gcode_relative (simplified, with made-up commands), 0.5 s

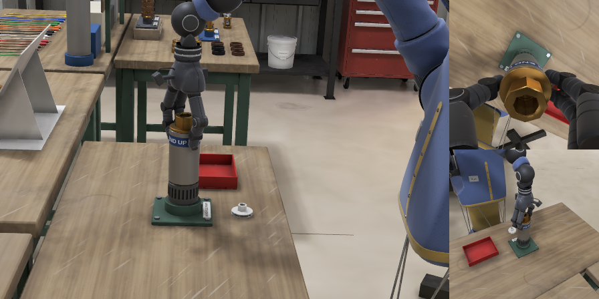R 708 122 198, 0 0 -100, 58 -81 0, 61, tips 0 -42 176, 15 41 178, -15 42 178. Camera 491 1727 750, 7 -94 -34, -99 -9 5

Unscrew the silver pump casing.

G91 G1 X-0.9 Y-1.0 Z0.6 A-0.1 B0.1 C48.7 S47.9
M100 (thumb) 0.0 -32.4 10.6
M100 (index) 0.0 27.1 7.0
M100 (middle) 0.0 27.1 7.0
